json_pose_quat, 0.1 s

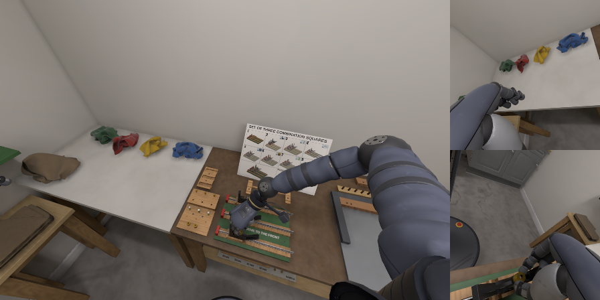R 364 -139 79, -3 6 -100, -31 95 6, 2, tips 14 33 124, 16 57 125, 7 44 65, -10 41 58, -21 40 53. L 372 370 479, 0 0 -100, -100 0 0, 96, tips 15 12 123, 21 -106 124, 4 -106 125, -13 -107 122, -28 -104 102. Base. Camera 131 -20 745, 72 -18 -68, -24 -97 0
{"right": {"position": [0.364, -0.139, 0.079], "rotation": [0.010, 0.156, -0.987, -0.030], "gripper": 0.002, "thumb": [0.014, 0.033, 0.124], "index": [0.016, 0.057, 0.125], "middle": [0.007, 0.044, 0.065], "ring": [-0.010, 0.041, 0.058], "little": [-0.021, 0.040, 0.053]}, "left": {"position": [0.372, 0.370, 0.479], "rotation": [0.001, 0.707, -0.707, 0.001], "gripper": 0.096, "thumb": [0.015, 0.012, 0.123], "index": [0.021, -0.106, 0.124], "middle": [0.004, -0.106, 0.125], "ring": [-0.013, -0.107, 0.122], "little": [-0.028, -0.104, 0.102]}, "base": [0.000, 0.000, 0.000]}

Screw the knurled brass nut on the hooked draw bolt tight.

{"right": {"position": [0.363, -0.138, 0.079], "rotation": [0.004, -0.039, -0.999, -0.032], "gripper": 0.000, "thumb": [0.017, 0.049, 0.119], "index": [0.018, 0.043, 0.120], "middle": [0.007, 0.045, 0.063], "ring": [-0.010, 0.041, 0.057], "little": [-0.021, 0.041, 0.052]}, "left": {"position": [0.372, 0.371, 0.479]}}
